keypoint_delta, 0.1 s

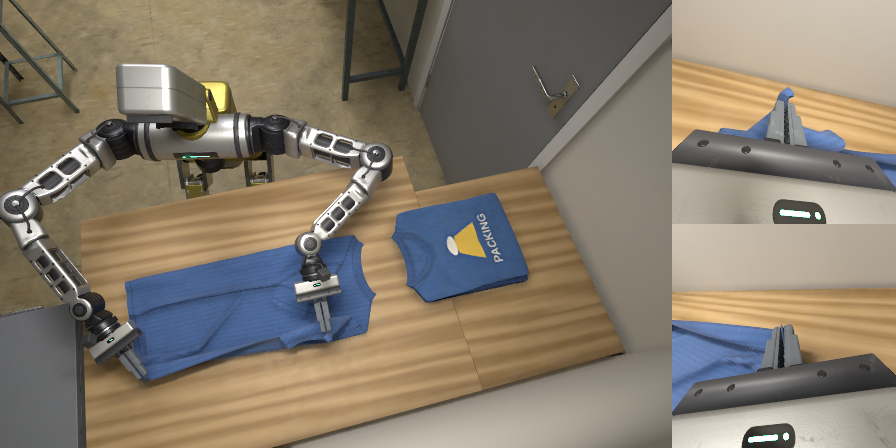R -454 1142 60, 62 32 -72, -76 2 -65, 4. L 3 1093 168, 22 33 -92, -97 0 -23, 3. Base. Camera 1223, 2 93 38, 100 -3 0

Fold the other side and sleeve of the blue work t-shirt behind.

R489505493515496516525496518 L499502506495501499504501501 B500500500
